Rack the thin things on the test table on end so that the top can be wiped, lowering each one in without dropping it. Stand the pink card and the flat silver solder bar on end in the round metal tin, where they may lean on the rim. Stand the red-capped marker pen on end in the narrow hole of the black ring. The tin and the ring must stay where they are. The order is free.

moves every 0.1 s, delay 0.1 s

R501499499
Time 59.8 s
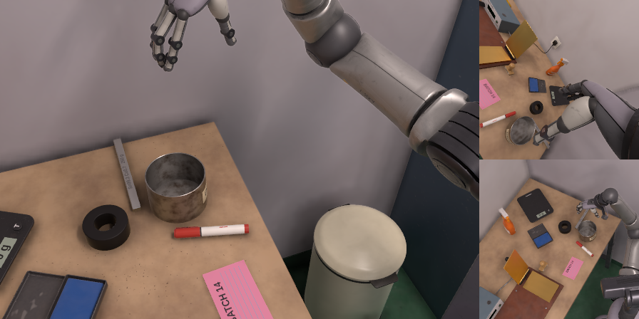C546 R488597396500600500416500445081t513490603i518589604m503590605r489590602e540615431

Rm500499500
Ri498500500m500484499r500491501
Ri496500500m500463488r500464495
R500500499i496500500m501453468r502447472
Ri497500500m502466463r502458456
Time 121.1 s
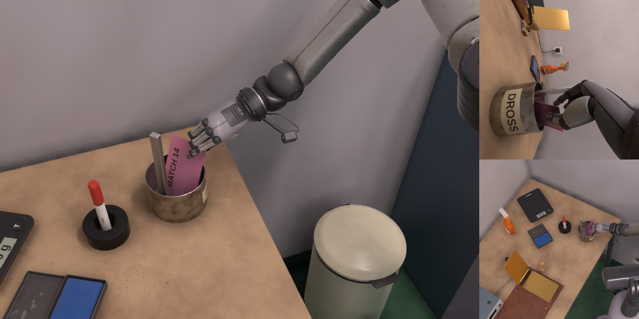C546 R482663414432574500452456425006t513526604i513552605m505536562r492534555e572586443

Rt500503500i501495500
Rt500503500i501495500
Rt500503500i501495500
Rt500503501i500495500
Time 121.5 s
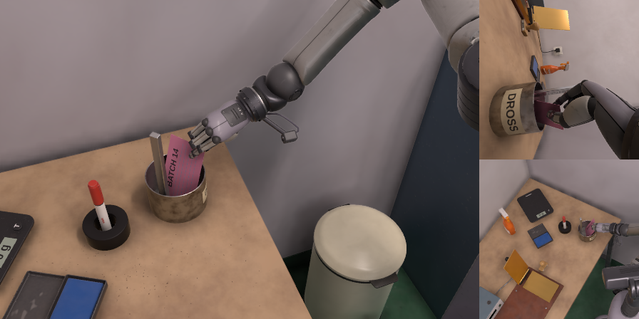C546 R482663414432574500452456425000t513529604i514546606m505536562r492534555e572586443

Rt500503500i500496499
Rt500504500i500497499
Rt500502500
Rt500505498i501495498m500500499r500500499
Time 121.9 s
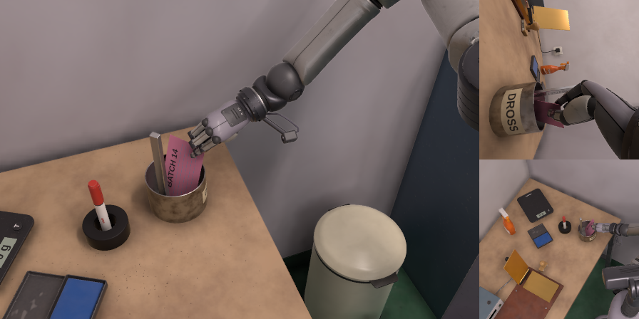C546 R482663414432574500452456425000t513531605i514544605m505536562r492534555e572586443

Rt500506498i501493498m500500497r500500498
Ri501494498r500500497
Rm500500497
Rt501505498m500500497r500500498
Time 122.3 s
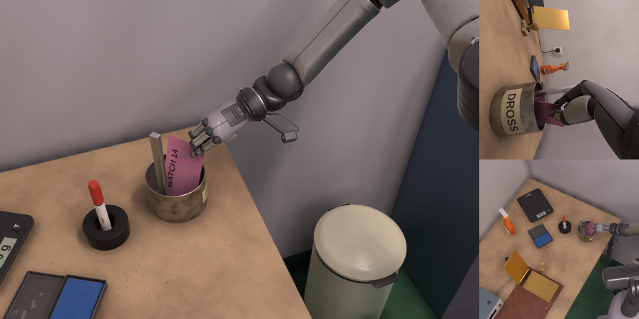C546 R482663414432574500452456425000t512532604i514543605m505537559r492534552e572586443

Rr500500498
hold
Rm500500498r500501498
R500499499502500499500
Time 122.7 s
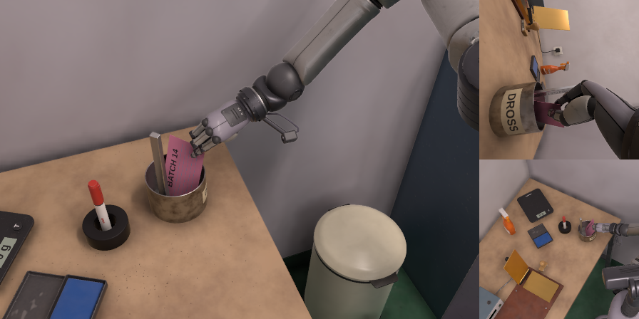C546 R482663414432574500452456425000t513531604i514542605m505537557r492534551e572586443

R499496497506500496500
R498492495512500492500
R497491494517500489500
R498492494518499489500
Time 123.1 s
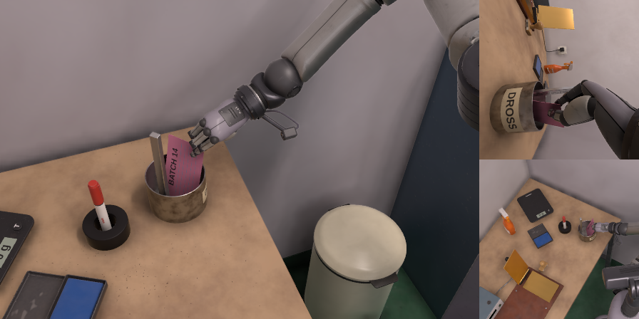C546 R482661414437578507449466421000t513531604i514542605m505537556r492535549e573584443

R499495495514499491500
hold
hold
hold
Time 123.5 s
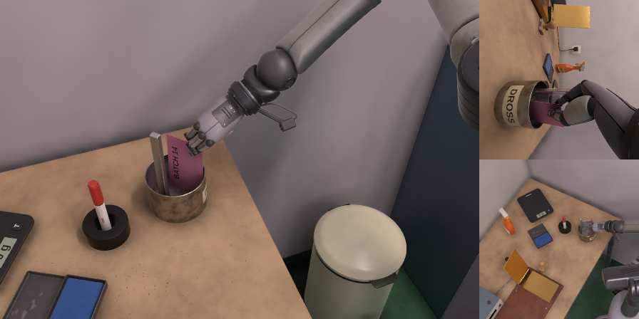C546 R482660413444581516448480417000t513531604i514542605m505537556r492535549e573582443

hold
hold
R500500500501501500500
R499500502502501500500
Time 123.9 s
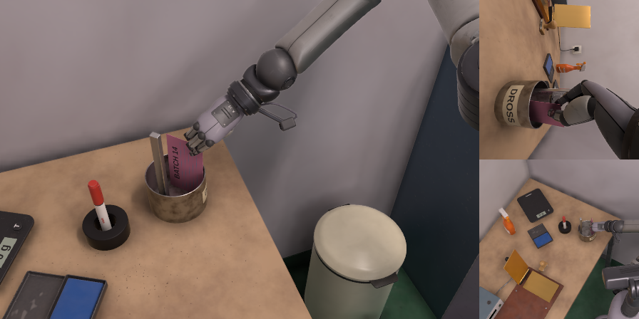C546 R482660413444581517447481417000t513531604i514542605m505537556r492535549e573583443

hold
R500500501
hold
hold
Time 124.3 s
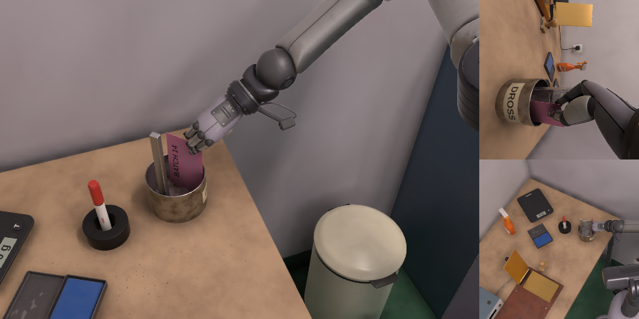C546 R482660414444581518447482417000t513531604i514542605m505537556r492535549e574584443

hold
Rt501503499i501498499
Rt500499500i500499500
Rt500498500i500501500
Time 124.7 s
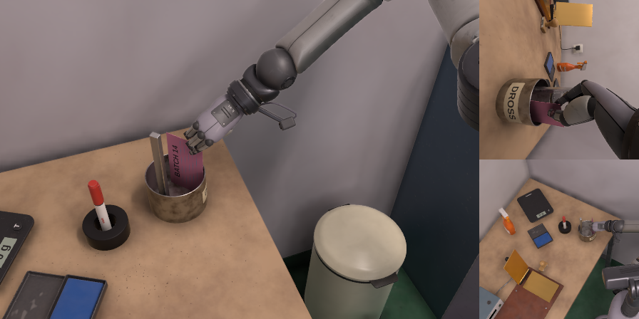C546 R482661414444581518447482417000t513531604i514543605m505537556r492535549e574584443

Rt500497500i499502500
Rt500496500i499504500
Rt500492500i498514500m500500502r500500502
Rt500492500i498517500m500500504r500499504
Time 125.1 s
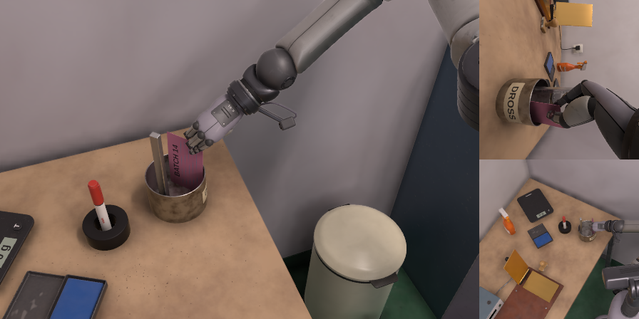C546 R482661414444581518447482417003t512526604i513546606m505537556r492535550e574584443

Rt500496500i499510499m500500505r500499504
Rm500500502r500499503
Rt500501500m500500502r500500502
Rm500500502
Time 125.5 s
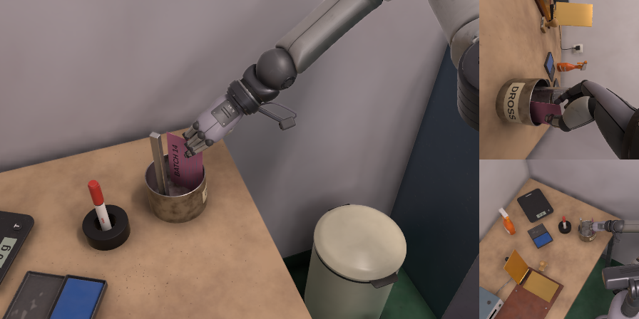C546 R482661414444581518447482417012t512522604i513556605m505536560r492534554e574584443

Rr500500501
hold
hold
R510481494
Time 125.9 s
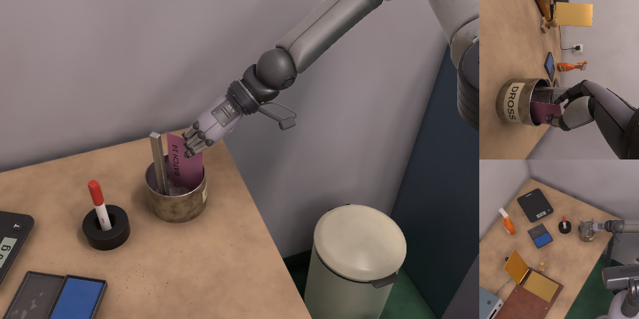C546 R482661414444581518447482417012t512522604i513556605m505536562r492534555e574584443

R521463492
R533447495
R538445499
R529459500
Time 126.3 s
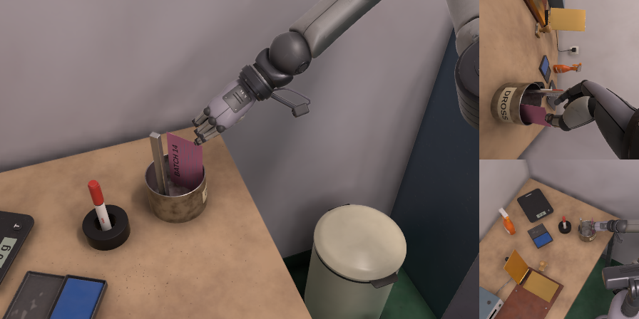C546 R490647413444581519446482418012t512522604i513556605m505536562r492534555e582569440

R516477498
hold
hold
hold
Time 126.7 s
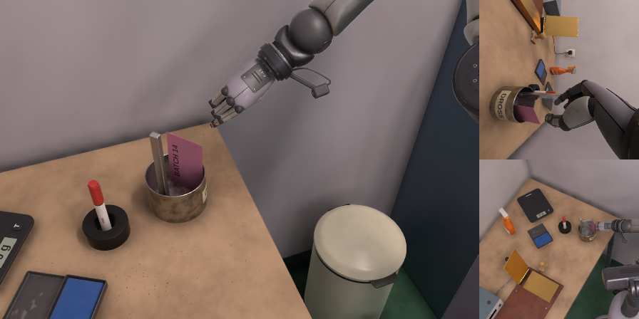C546 R494642413444581518447482417012t512522604i513556605m505536562r492534555e584560435

R501499499
hold
hold
hold
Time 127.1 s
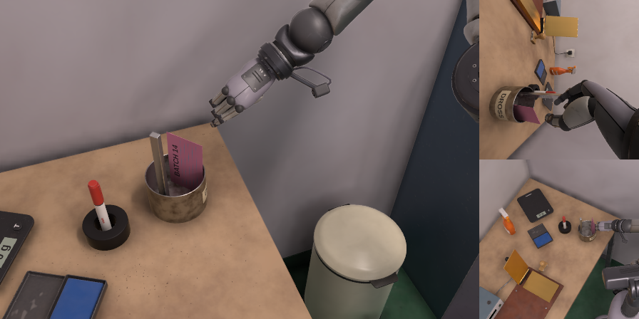C546 R494642413444581518447482417012t512522604i513556605m505536562r492534555e584560435

hold
hold
hold
hold
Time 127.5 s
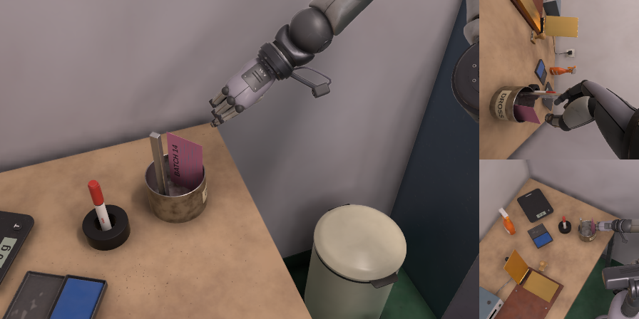C546 R494642413444581518447482417012t512522604i513556605m505536562r492534555e584560435

hold
hold
hold
hold
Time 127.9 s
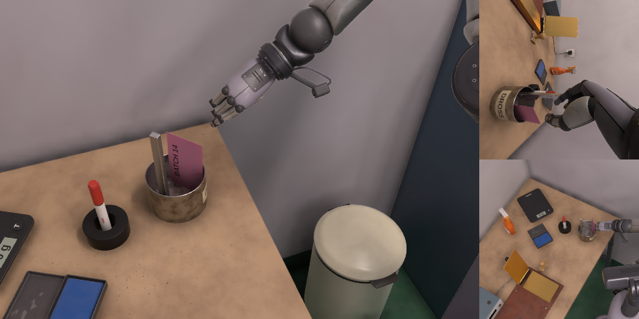C546 R494642413444581518447482417012t512522604i513556605m505536562r492534555e584560435

hold
hold
hold
hold
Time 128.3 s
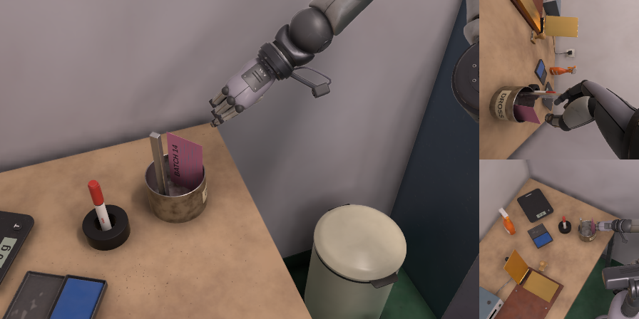C546 R494642413444581518447482417012t512522604i513556605m505536562r492534555e584560435

done
